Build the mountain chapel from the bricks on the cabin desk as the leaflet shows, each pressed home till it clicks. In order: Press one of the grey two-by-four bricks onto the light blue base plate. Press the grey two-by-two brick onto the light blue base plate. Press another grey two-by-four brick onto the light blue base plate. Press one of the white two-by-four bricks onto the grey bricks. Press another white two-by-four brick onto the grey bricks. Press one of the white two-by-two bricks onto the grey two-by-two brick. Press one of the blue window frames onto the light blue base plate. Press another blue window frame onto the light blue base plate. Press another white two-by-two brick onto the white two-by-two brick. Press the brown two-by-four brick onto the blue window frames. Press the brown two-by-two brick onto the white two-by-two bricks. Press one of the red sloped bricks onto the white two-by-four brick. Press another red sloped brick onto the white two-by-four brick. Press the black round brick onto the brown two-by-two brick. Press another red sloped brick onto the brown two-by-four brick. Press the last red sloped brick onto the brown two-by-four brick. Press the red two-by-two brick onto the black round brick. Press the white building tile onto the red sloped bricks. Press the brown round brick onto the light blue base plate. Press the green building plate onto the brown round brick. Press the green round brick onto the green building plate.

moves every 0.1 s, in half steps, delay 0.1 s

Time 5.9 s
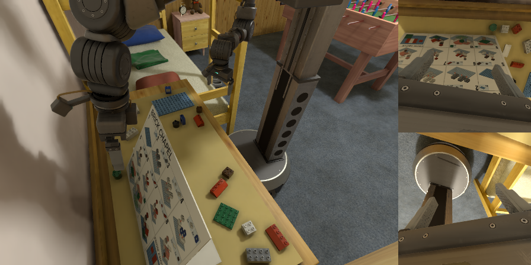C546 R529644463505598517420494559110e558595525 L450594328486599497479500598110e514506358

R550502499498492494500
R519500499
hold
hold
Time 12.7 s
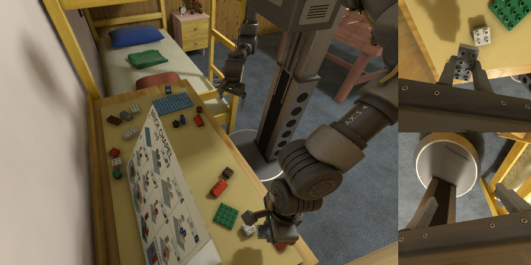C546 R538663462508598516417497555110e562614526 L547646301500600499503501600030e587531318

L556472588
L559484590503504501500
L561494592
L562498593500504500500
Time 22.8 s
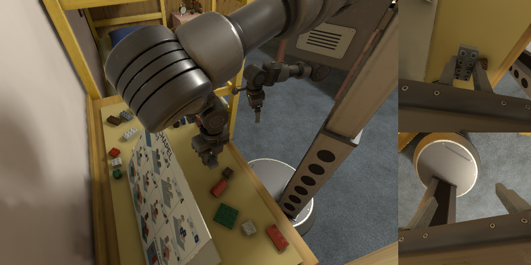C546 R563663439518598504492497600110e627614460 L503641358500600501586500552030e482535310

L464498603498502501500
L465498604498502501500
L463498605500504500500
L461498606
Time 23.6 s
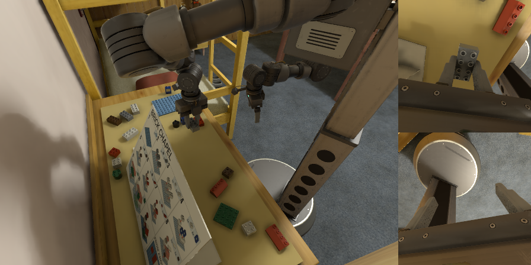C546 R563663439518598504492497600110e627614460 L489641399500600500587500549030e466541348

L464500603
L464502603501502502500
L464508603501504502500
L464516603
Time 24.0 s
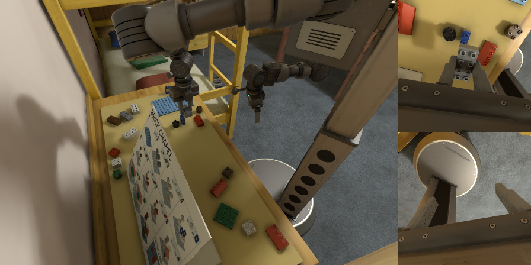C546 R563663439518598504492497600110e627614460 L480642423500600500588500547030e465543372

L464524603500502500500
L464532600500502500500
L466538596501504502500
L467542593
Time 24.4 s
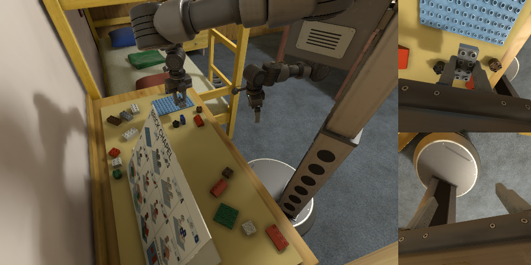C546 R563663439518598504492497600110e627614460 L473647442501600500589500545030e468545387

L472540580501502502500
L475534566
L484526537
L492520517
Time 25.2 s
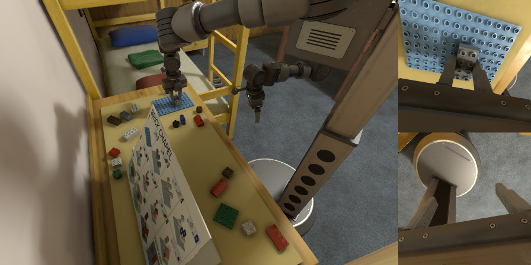C546 R563663439518598504492497600110e627614460 L467658458500600500590500544030e479554409

hold
L498502497500502500500
L497506495
L498508497
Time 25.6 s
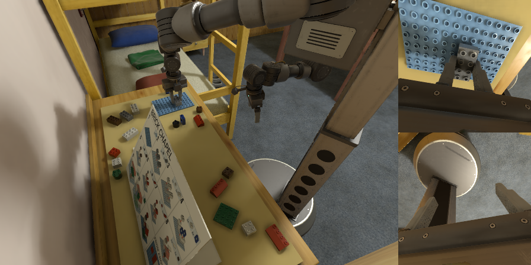C546 R563663439518598504492497600110e627614460 L467658458500600500590500543030e479554409

L500506500
L501504502
L502504499
L500510500
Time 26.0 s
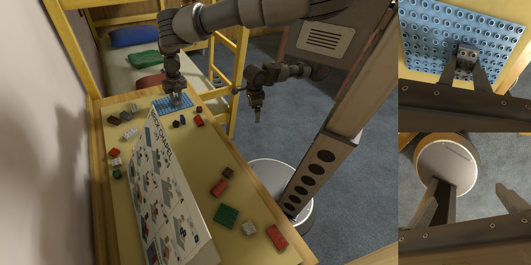C546 R563663439518598504492497600110e627614460 L467659458500600500590500543030e480554409

L500518500
L500526500
L500532500
L500528500
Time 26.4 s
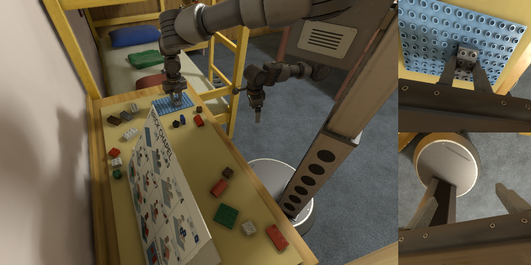C546 R564663439517598504492497600110e627614460 L467660458500600500590500543030e481555410

hold
hold
L500514500
L500504500499500498510
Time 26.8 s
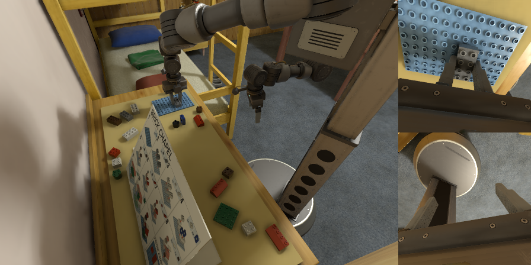C546 R564663439517598504492497600110e627614460 L467660458500600500590500543030e480555410

L500500500499502498508
hold
hold
L502494499
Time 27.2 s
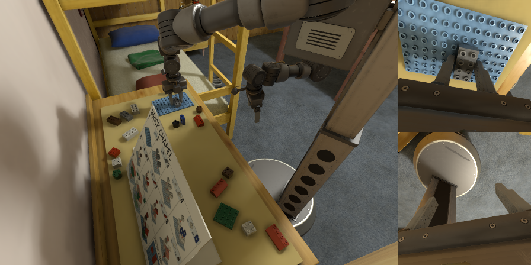C546 R563663439518598504492497600110e627614460 L467660458500600500591500543038e480555410

L501476497
L495454493500500500507
L488438472500502500500e461450461
L477432445498504501511
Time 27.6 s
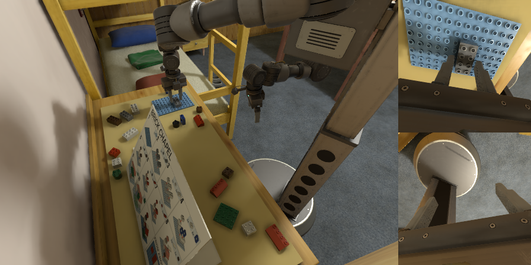C546 R563663439518598504492498600110e627614460 L466652456500600500591500542045e475549406

L461440425500506500500
L448456414499506498500
L439476408499506498500
L434488412499506498500
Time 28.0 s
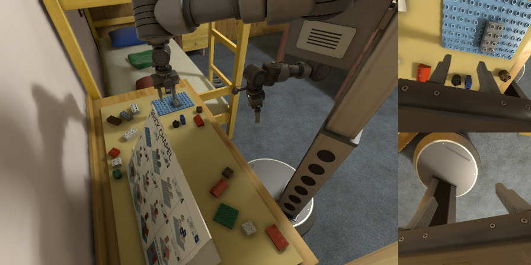C546 R563663439518598504492497600110e627614460 L456642439500600500592500538049e467540389

L432494411499506498500
L430494412499506498500
L430496412498506501500
L429496411498506501500
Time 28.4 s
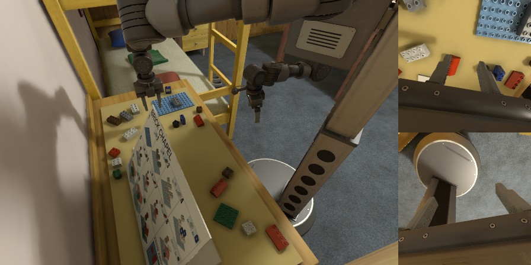C546 R563663439518598504492497600110e627614460 L442641420500600499594500534049e464538376

L431498409500506500500
L431498409500506500500
L430496412500506500500
L432496411498506501500
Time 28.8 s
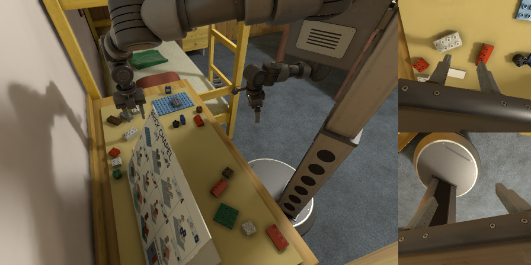C546 R563663439518598504492497600110e627614460 L427641402501600499595500530049e463537367

L436496406498506501500
L443496403498506501500
L460496396500506500500
L480498390500506500500
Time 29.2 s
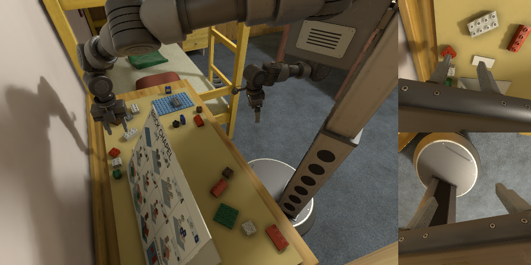C546 R563663439518598504492497600110e627614460 L416640385500600498597500526049e464537364

L504498388498506501500
L525498391498506501500
L537496392500506500500
L544498395499506498500
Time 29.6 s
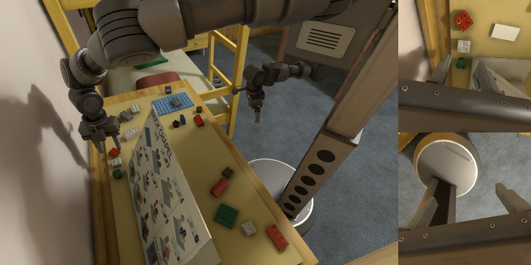C546 R563663439518598504492497600110e627614460 L419640359500600498598500521049e466533342

L544498397499506498500
L544498395500506500500
L544498395500504500500
L547498395500504500500
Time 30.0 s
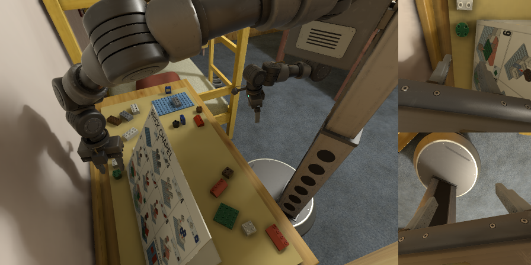C546 R563663439518598504492497600110e627614460 L428639337500600497598500517049e473530323

L547498395499506498500
L544498395499506498500
L544498395500506500500
L545498396498506501500
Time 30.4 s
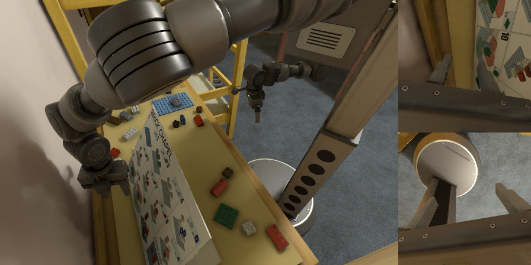C546 R563663439518598504492497600110e627614460 L436639318501600497599500514049e480528311

L546498393498506501500
L544498397500506500500
L545498396499504498500
L543498400499506498500
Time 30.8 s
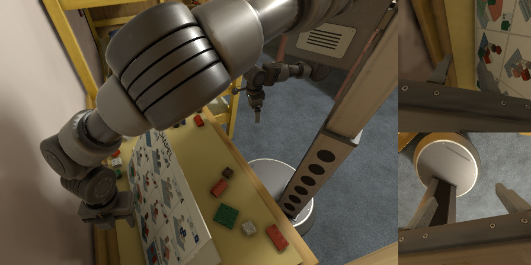C546 R563663439518598504492497600110e627614460 L447639294500600496600500509049e492526297

L543498403498508501500
L542500408498512501500
L542500413497514499500
L541502418497516499500
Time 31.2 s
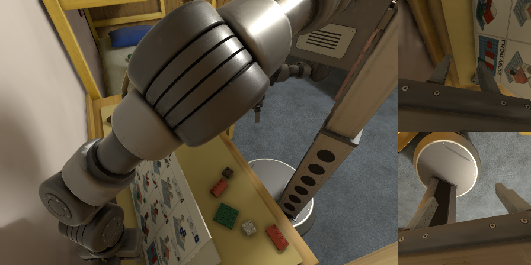C546 R563663439518598504492497600110e627614460 L456639274500600495600500501049e499525291

Re500502500 L541502426498518501500e514490488
L541506428498520501500e507490493
L543520432497520499500e497502502
L542534437497518499500e488520511
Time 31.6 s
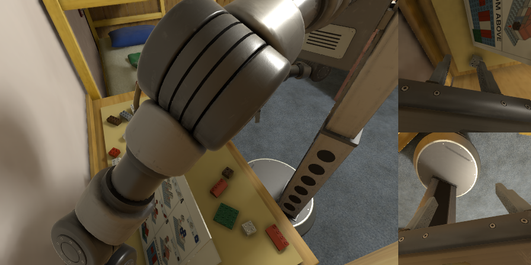C546 R563663439518598504492497600110e627614460 L464641259499600494599500488049e500524290

L539550454498514501500
L530556470498508501500
L521546485500504500500
L509528496
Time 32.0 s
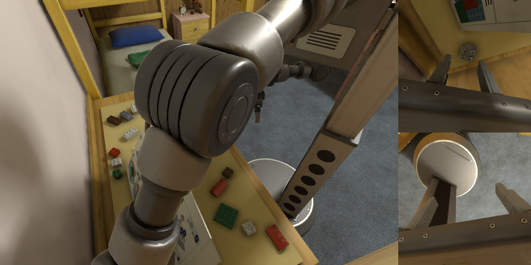C546 R563663439518598504492497600110e627614460 L471651252499600493598499481049e497533294

L503516501e503520501
L501512502
L502506499
hold
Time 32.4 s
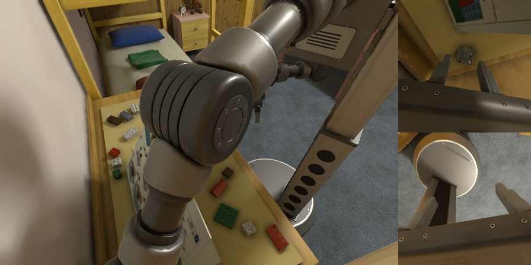C546 R563663439518598504492497600110e627614460 L471654252499600493598500481049e497536294

hold
hold
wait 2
L502498499
hold
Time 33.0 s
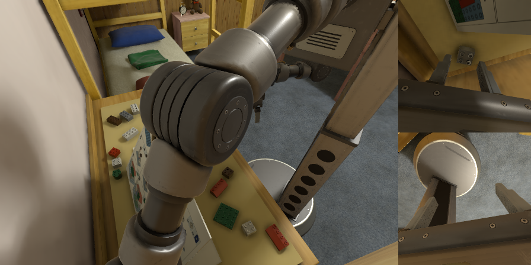C546 R563663439518598504492497600110e627614460 L471654252499600493598500481049e497536294

hold
L501498502
hold
hold
L501518502
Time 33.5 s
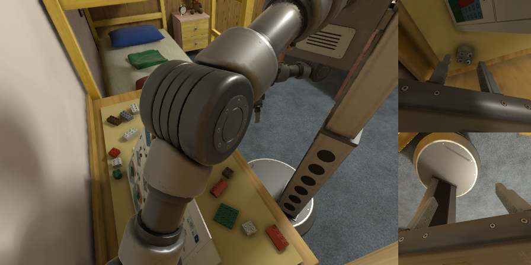C546 R563663439518598504492497600110e627614460 L471653252499600493598500481049e497536294

L501536502501498502500
L501540502
L500530500
L500516500
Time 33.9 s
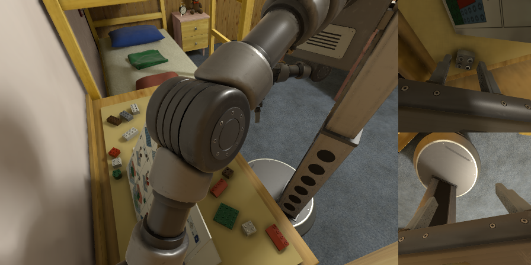C546 R563663439518598504492497600110e627614460 L471660252499600494598500482049e498545296

L500506500
hold
L500498500500500500460
L500500500500500500460
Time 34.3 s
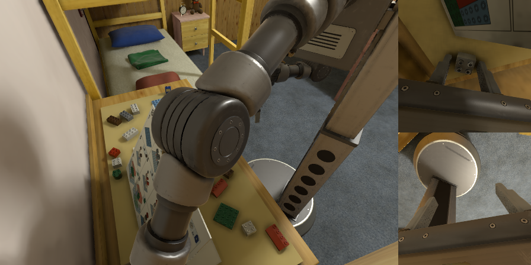C546 R563663439518598504492497600110e627614460 L471661252498600493598500482049e498546297

L500500500500500500460
L500500500500500500460
L501498502500500500469
hold
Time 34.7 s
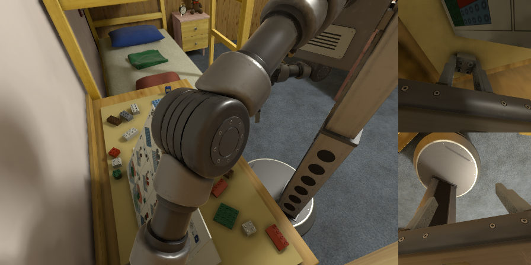C546 R563663439518598504492497600110e627614460 L471661252498600494598500482030e498546297

L500496500
L497476499
L496454501
L491434504500498500500
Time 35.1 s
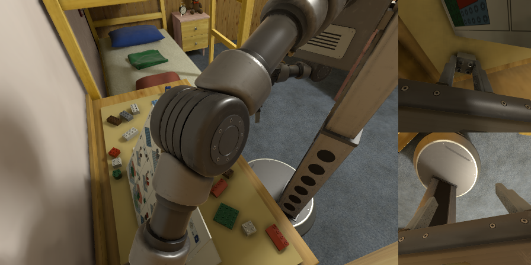C546 R563663439518598504492497600110e627614460 L471658252498600493598501482030e497540295

L486428512500496500500
L479428522500492500500
L472438536500488500500
L464454554501484497500
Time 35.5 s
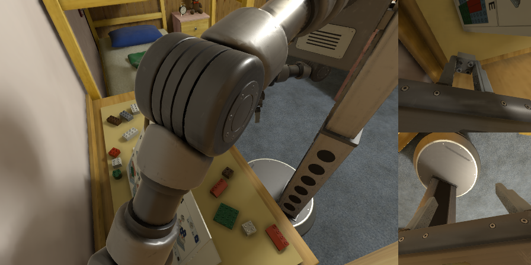C546 R563663439518598504492497600110e627614460 L467644255498600493599501486030e500524291

L459468567501480497500
L456482577500478500500
L454490582500480500500
L455496587500482500500
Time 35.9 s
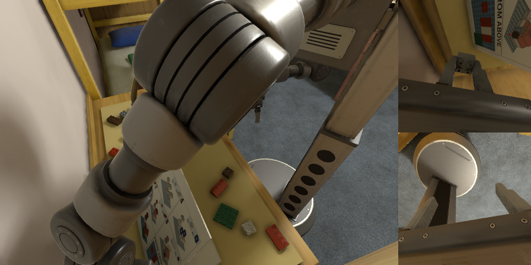C546 R563663439518598504492497600110e627614460 L459638269499600493600501500030e499522291

L454498592500484500500
L453498598500486500500
L455498601500488500500
L456500605500490500500
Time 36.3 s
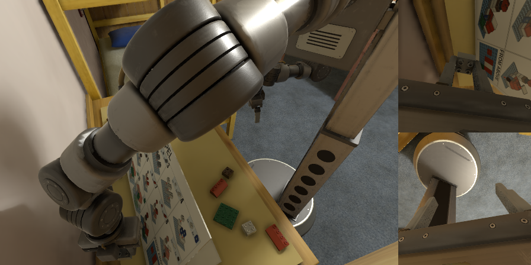C546 R563663439518598504492497600110e627614460 L449637288500600493599501511030e494526295

L456502605500492500500
L454502607500492500500
L458502604500492500500
L456500605500492500500
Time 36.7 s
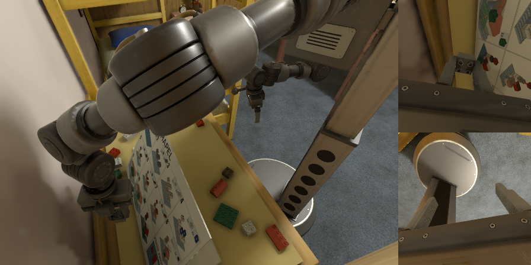C546 R563663439518598504492497600110e627614460 L440638310501600493598501517030e486532304

L456500605500490500500e450526566
L454500607500490500500
L454500607500492500500
L458502604500492500500
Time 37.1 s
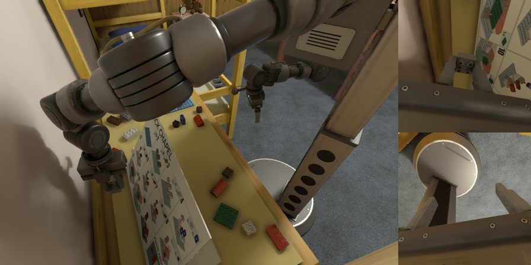C546 R563663439518598504492497600110e627615460 L430638332501600493597500524030e477538319

L458502604500492500500
L456500605500492500500
L454500607500492500500
L459500606498490501500
